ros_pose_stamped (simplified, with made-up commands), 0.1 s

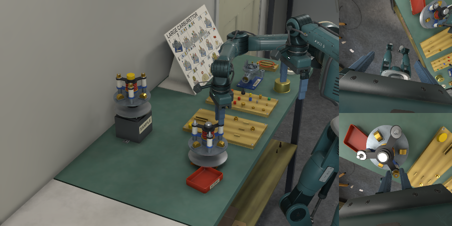R 493 -130 169, 0 0 -100, -4 -100 0, 23. L 340 93 393, 0 0 -100, 0 -100 0, 110. Base. Camera 1136 1393 1198, -24 -82 -52, -96 29 -2
right_pose: {position: {x: 0.4933, y: -0.1296, z: 0.1694}, orientation: {x: -1.000, y: 0.022, z: 0.001, w: 0.001}}
right_gripper: {position: 0.0230}
left_pose: {position: {x: 0.3399, y: 0.0932, z: 0.3926}, orientation: {x: 1.000, y: 0.000, z: 0.000, w: 0.001}}
left_gripper: {position: 0.1100}
base: {forward: 0.0000, left: 0.0000, turn_left: 0.000}

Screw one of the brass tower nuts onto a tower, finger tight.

right_pose: {position: {x: 0.4932, y: -0.1295, z: 0.1690}, orientation: {x: -0.997, y: -0.078, z: 0.001, w: 0.000}}
base: {forward: -0.0001, left: 0.0000, turn_left: 0.000}
